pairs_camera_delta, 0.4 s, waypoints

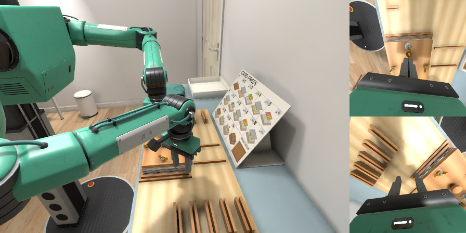R 24 159 584, 7 85 51, -79 -26 55, 38. L -56 39 759, 7 86 51, 98 4 -19, 2. Base. Camera 1360, -7 -86 -51

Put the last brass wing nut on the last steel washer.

R: position x=+0 y=+0 z=+0 | L: position x=+0 y=+8 z=+14 grip=-2 | base forward=+0 left=+0 turn_left=+0.0
